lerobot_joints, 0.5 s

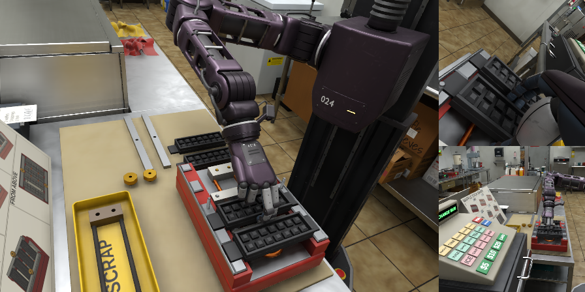R joints 103 34 -108 110 91 -33 8, 467 33 96, 5 11 -99, 36 93 12, 54, tips 13 5 104, 20 74 105, 5 69 105, -8 34 50, -18 33 45. Torso joints 578. Base. Camera 797 207 484, -62 -51 -60, -70 71 11
{"j1.pos": 103.2, "j2.pos": 34.3, "j3.pos": -108.4, "j4.pos": 110.1, "j5.pos": 90.8, "j6.pos": -32.9, "j7.pos": 7.9, "grip.pos": 67, "thumb_x.pos": 12.6, "thumb_y.pos": 5.4, "thumb_z.pos": 104.2, "index_x.pos": 20.1, "index_y.pos": 74.0, "index_z.pos": 105.5, "middle_x.pos": 5.2, "middle_y.pos": 69.4, "middle_z.pos": 105.0, "ring_x.pos": -8.4, "ring_y.pos": 33.7, "ring_z.pos": 49.8, "little_x.pos": -18.2, "little_y.pos": 32.7, "little_z.pos": 45.1, "t1.pos": 577.7, "forward.pos": 0.0, "left.pos": 0.0, "turn_left.pos": 0.0}

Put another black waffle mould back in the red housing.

{"j1.pos": 103.1, "j2.pos": 33.7, "j3.pos": -108.4, "j4.pos": 109.6, "j5.pos": 90.9, "j6.pos": -33.1, "j7.pos": 7.9, "grip.pos": 72, "thumb_x.pos": 12.6, "thumb_y.pos": 7.1, "thumb_z.pos": 104.5, "index_x.pos": 20.1, "index_y.pos": 71.7, "index_z.pos": 105.4, "middle_x.pos": 5.2, "middle_y.pos": 85.4, "middle_z.pos": 104.7, "ring_x.pos": -8.4, "ring_y.pos": 34.2, "ring_z.pos": 55.2, "little_x.pos": -17.3, "little_y.pos": 32.8, "little_z.pos": 48.3, "t1.pos": 577.6, "forward.pos": 0.1, "left.pos": 0.1, "turn_left.pos": 0.0}
